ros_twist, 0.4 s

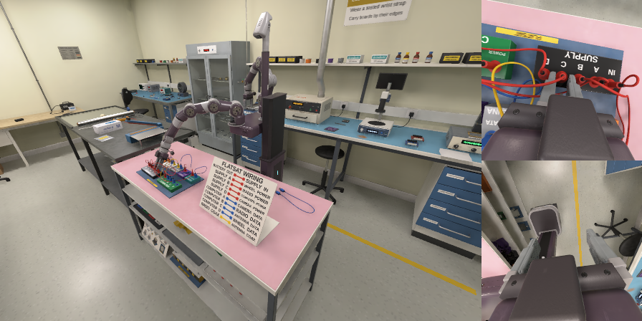R 310 -272 311, 0 0 -100, 0 -100 0, 94. L 396 703 53, 2 57 -82, 100 -5 -1, 25. Base. Camera -902 1269 773, 58 -67 -47, -77 -64 -3

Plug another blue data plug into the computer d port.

right_twist: {linear: {x: 0.000, y: -0.001, z: 0.000}, angular: {x: 0.00, y: 0.00, z: 0.00}}
right_gripper: {position: 0.094}
left_twist: {linear: {x: -0.002, y: -0.007, z: 0.015}, angular: {x: -0.01, y: 0.01, z: 0.01}}
left_gripper: {position: 0.024}
cmd_vel: {linear: {x: 0.000, y: 0.000}, angular: {z: 0.000}}
